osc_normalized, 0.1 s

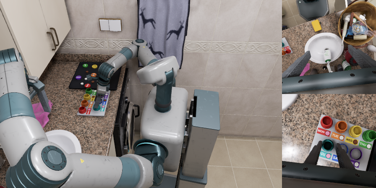R 490 -263 935, 33 11 -94, 31 -95 0, 47. L 476 217 1300, 0 0 -100, 0 100 0, 128. Base. Camera -9 654 1918, 17 -72 -67, -98 -22 -1

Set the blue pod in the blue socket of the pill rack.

[0.033, -0.122, 0.028, 0.000, -0.001, 0.028, 0.27, 0.001, 0.003, -0.001, 0.000, 0.000, 0.000, -1.00, 0.000, 0.000, 0.000]
